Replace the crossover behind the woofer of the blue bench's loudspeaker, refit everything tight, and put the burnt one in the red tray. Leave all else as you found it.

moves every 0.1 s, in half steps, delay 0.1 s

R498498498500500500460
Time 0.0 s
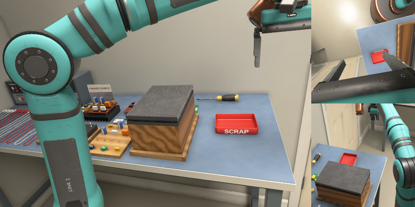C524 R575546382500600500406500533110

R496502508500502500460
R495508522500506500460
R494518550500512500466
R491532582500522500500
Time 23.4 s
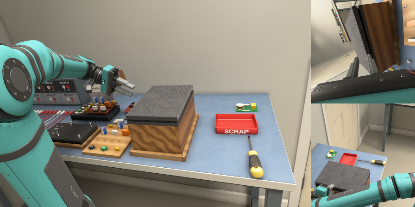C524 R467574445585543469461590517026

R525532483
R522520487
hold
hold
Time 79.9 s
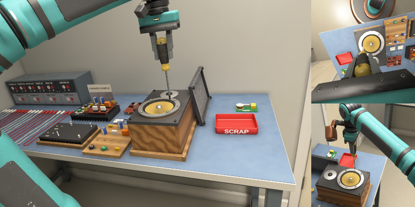C524 R502538418500600500413500549033

R505498520500658500500
R507498520502658498500
R507496520502658498500
R507496522502658498500
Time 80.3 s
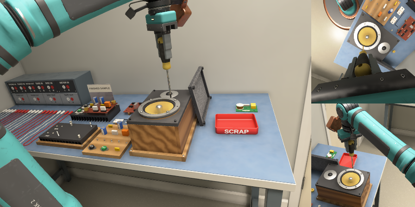C524 R503539421500600500475500597033

R507496522502658498500
R507496522500658500500
R507496522500658500500
R507496524500658500500
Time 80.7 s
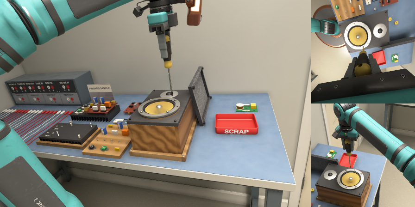C524 R505538424501600500544499590033

R507496528500656500500
R507498528502642500500
R507498524502622500500
R505504518502588500500
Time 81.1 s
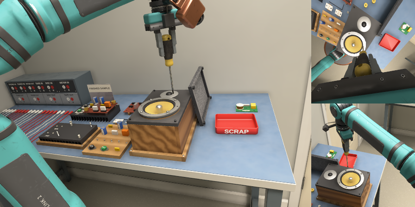C524 R506538429501600500597499523033

R502508512500556500500
R500510506
hold
hold
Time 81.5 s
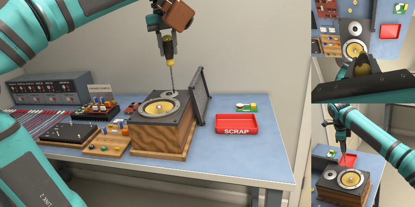C524 R507539431501600500600499493033

hold
hold
R500498498
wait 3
R498510498502502500500
R500524498
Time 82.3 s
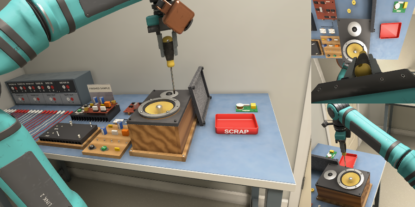C524 R507540431501600500600499491033

R500530498
R500530498
R498524498
R498518498500492500500
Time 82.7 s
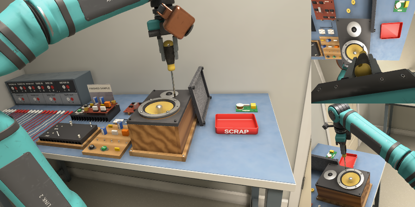C524 R507544431501600501600499491033

R498512498500454500500
R498506498500408500500
R500504500500370500500
R500504500500350500500
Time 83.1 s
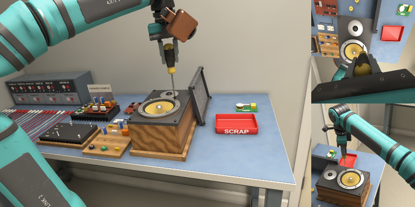C524 R507546431500600501600500507033

R500504498500342500500
R498504498500338500500
R498504498500338500500
R498504498500338500500
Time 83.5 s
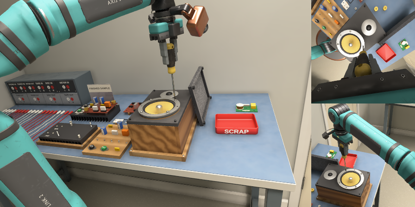C524 R507546431500600500567500575033

R498502498500366500500
R498502498500410500500
hold
hold
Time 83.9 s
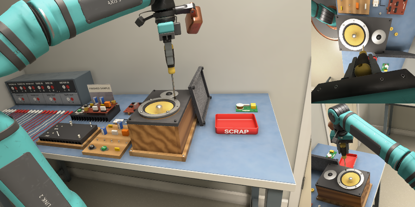C524 R507546431500600500500500600033

R500502498
hold
hold
R500502498500492500500
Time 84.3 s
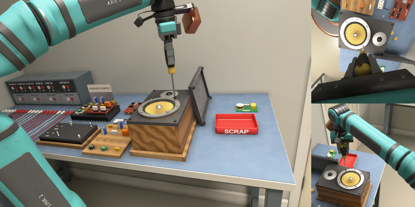C524 R507546431500600500492500600033

R500502498500454500500
R500502498500408500500
R498502498500370500500
R498502498500350500500
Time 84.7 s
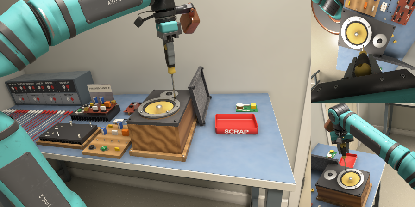C524 R507546431500600500476500597033

R498502498500342500500
R500502498500340502500
R500502498500340502500
R500502498500338502500
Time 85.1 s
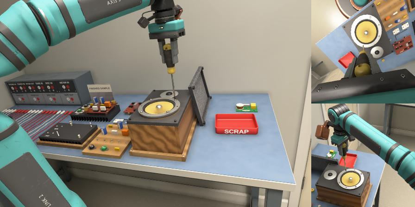C524 R507546431500600500415500553033

R500502498500338502500
R500502498500338500500
R500502498500338500500
R500502498500338500500
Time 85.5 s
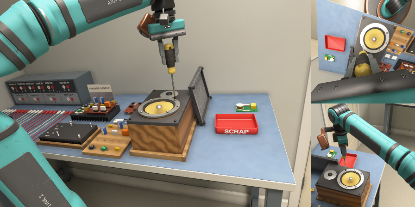C524 R507546431500600500407500464033

R500502498500338500500
R500502498500338500500
R500500498500356500500
R500494498500398500500
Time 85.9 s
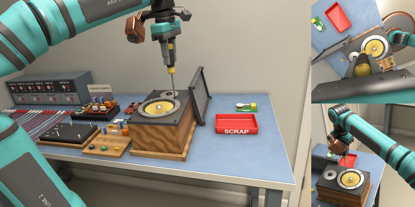C524 R507546431500600500454500411033

R498488498500458500500
R498488498500534500500
R498490498500594498500
R498494498500634500500
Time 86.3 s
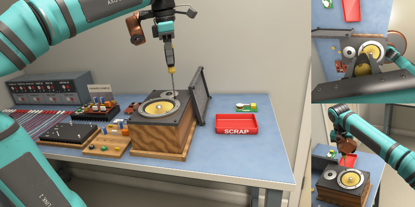C524 R507545431500600500489500401033

R498496498500652500500
R498496498500658500500
R498496498500660500500
R498498498500660500500
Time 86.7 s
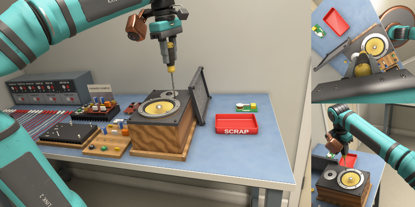C524 R507545431500600499420499440033

R500498498502660500500
R500498498500660498500
R498498498500662498500
R498498498500662498500
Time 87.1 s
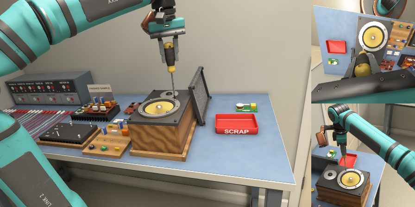C524 R507545431499600500402499517033

R498498498500662500500
R498496498500662500500
R498496498500662500500
R498496498500660498500
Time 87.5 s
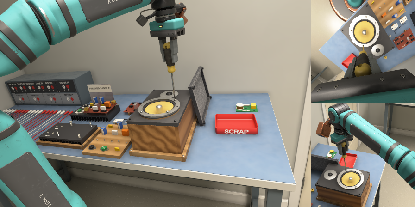C524 R507545431499600500438499578033

R498498498500660498500
R498498498500660498500
R498498498498660500500
R500498498498662500500
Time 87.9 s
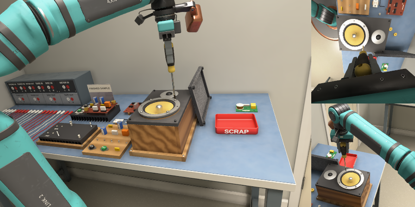C524 R507545431500600501526499597033

R500498498500662500500
R500498498500662500500
R498496498500662500500
R498498498500648500500
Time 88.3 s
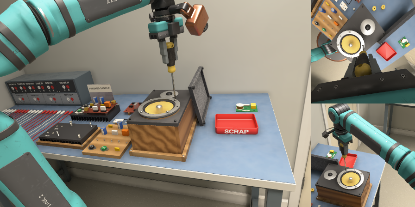C524 R507545431500600501589499546033

R498506500500606500500
R498510500
R498510498500526502500
hold
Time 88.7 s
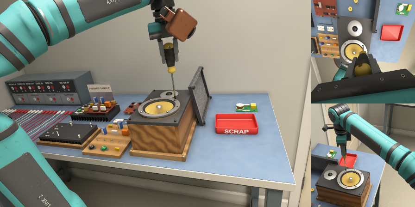C524 R507546431501600500600499494033

hold
hold
hold
R498502500500454500500
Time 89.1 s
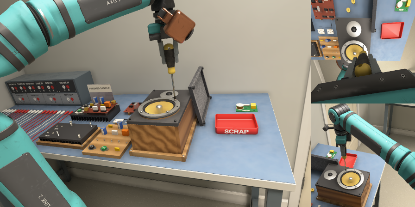C524 R507546431500600501600500491033

R498502500500408500500
R498502500500366500500
R500502498500346500500
R498502498500340500500
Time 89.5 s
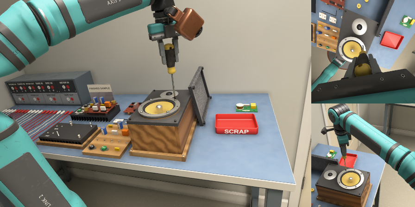C524 R507546431500600500591500542033

R498502498502338500500
R498502498500338500500
R498502498500336500500
R500502498500336500500
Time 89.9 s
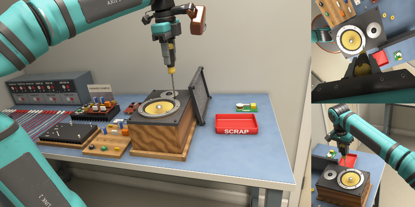C524 R507546431500600500541500591033

R500502498500336502500
R500502496500336502500
R500502496500336502500
R498502496502336500500
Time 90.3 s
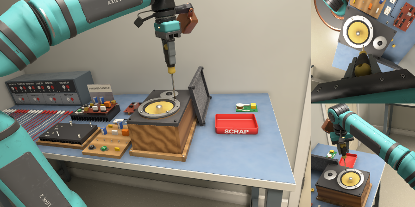C524 R507546431500600500451500587033

R498502498500336500500
R498502498500336500500
R500502498500336502500
R500502498500336502500
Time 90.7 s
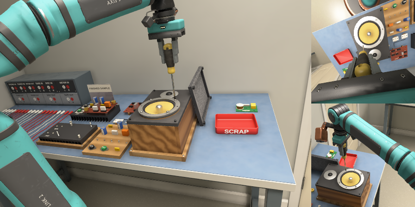C524 R507546431500600500406500533033

R500502498500336502500
R500502498500336500500
R500502498500336500500
R500502498500338500500
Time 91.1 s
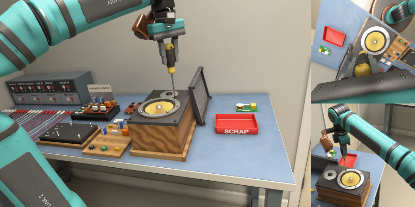C524 R507546431500600500412500452033

R500502498500338500500
R500502498500342500500
R498496498500378500500
R498490498500428500500
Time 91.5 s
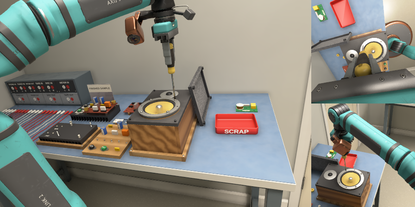C524 R507546431500600500482500402033

R498488498500504500500
R498488498500572500500
R498492498500622500500
R498496498500646500500
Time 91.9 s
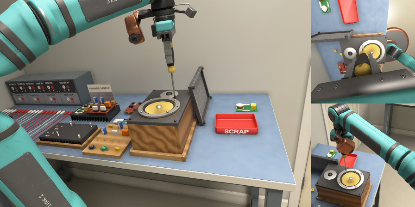C524 R507545431500600500466500406033

R498498498500656500500
R498498498500658500500
R500498498500660500500
R500496498500662500500
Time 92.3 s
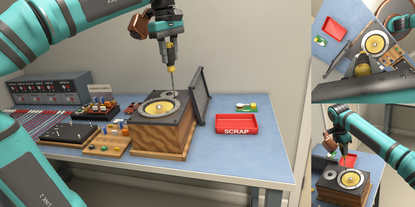C524 R507545431500600499414499449033

R500496498500662498500
R498496498500662498500
R498498498500662498500
R498498498500660498500
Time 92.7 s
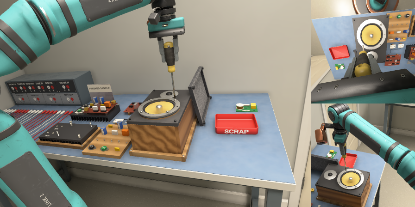C524 R507545431499600500408500539033

R498498498500660500500
R498498498500660500500
R498498498500662500500
R498498498500662498500
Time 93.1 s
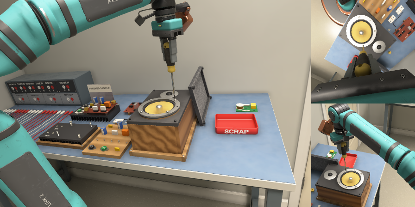C524 R507545431499600500457499590033

R498496498498662498500
R498496498498662498500
R498496498500662500500
R500498498500660500500
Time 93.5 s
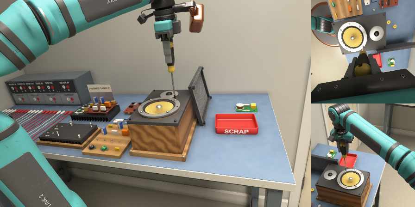C524 R507545431500600500537500593033

R500498498500660500500
R500498498498660500500
R498498500498658500500
R498502500500624500500
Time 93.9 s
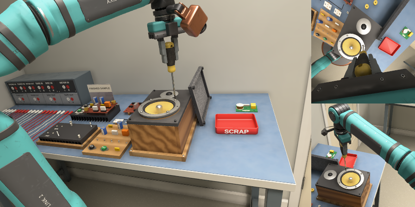C524 R507545431500600500593500536033

R498510498500580500500
R498510498
hold
hold
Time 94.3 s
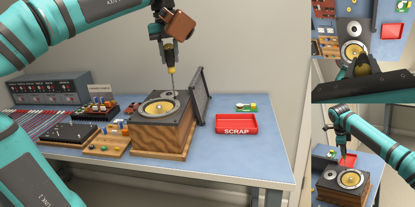C524 R507546431500600500600500492033

hold
hold
R500502498500454500500
R500502498500408500500
R500502498500366500500
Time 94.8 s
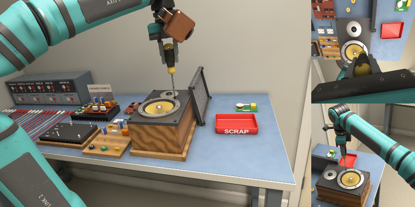C524 R507546431500600500600500499033

R498502498500346500500
R498502498500340500500
R498502498500338500500
R498502498500336500500
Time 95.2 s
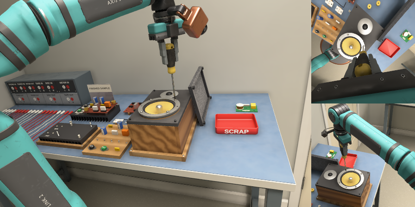C524 R507546431500600500580500559033

R498502498500336500500
R498502498500336500500
R500502498500336502500
R500502498500336502500
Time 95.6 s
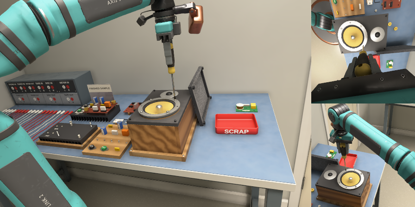C524 R507546431500600500511500599033

R500502498500336502500
R498502496500336502500
R498502496500336500500
R498502496500336500500
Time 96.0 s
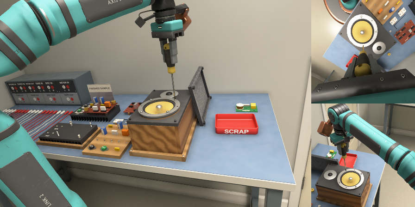C524 R507546431500600500427500568033

R500502498500336502500
R500502498500336502500
R500502498498336502500
R500502498500336500500
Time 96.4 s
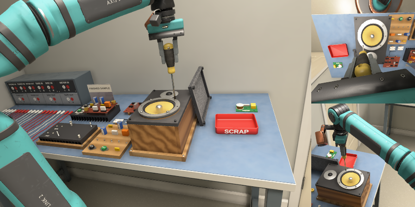C524 R507546431500600500400500502033

R500502498500336500500
R500502498500336500500
R500502498500336500500
R500502498500342500500
